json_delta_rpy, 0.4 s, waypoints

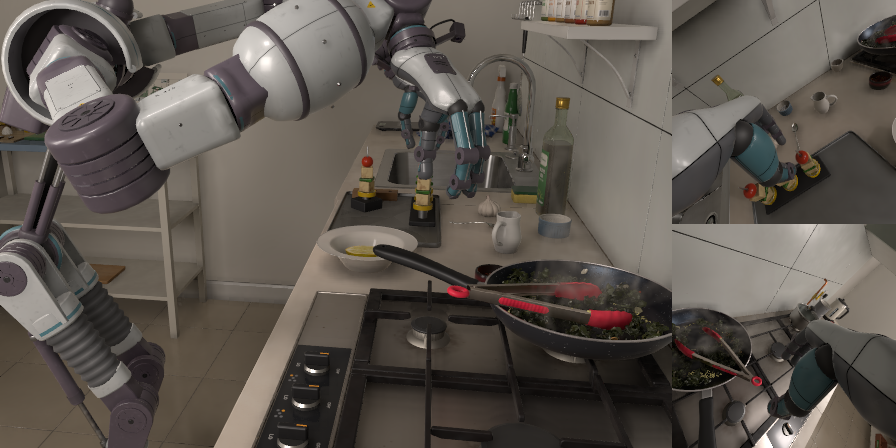R 627 -656 268, -3 -1 -100, 25 -97 1, 76, tips 21 10 153, 30 106 155, 5 106 155. L 777 -41 190, -3 -8 -100, -92 39 0, 21, tips 22 -29 153, 22 -87 155, 9 -55 93. Base. Camera 355 -1470 480, 14 94 -32, 99 -15 0

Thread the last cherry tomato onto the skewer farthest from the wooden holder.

{"right": {"position": {"x": 0.1, "y": 0.3, "z": 1.0}, "rotation": {"roll": -0.1, "pitch": 0.0, "yaw": 0.0}, "thumb": {"thumb_x": 0.1, "thumb_y": 0.1, "thumb_z": 0.0}, "index": {"index_x": 0.4, "index_y": 0.6, "index_z": 0.0}, "middle": {"middle_x": 0.1, "middle_y": -0.8, "middle_z": 0.2}}, "left": {"position": {"x": -5.3, "y": 79.3, "z": 45.2}, "rotation": {"roll": -2.4, "pitch": 1.1, "yaw": -0.2}, "grip": 0.22, "thumb": {"thumb_x": 0.0, "thumb_y": 3.6, "thumb_z": 0.0}, "index": {"index_x": 0.0, "index_y": -4.2, "index_z": -0.4}, "middle": {"middle_x": 0.0, "middle_y": -0.2, "middle_z": 0.4}}, "base": {"forward": 0.2, "left": 0.1, "turn_left": 0.0}}
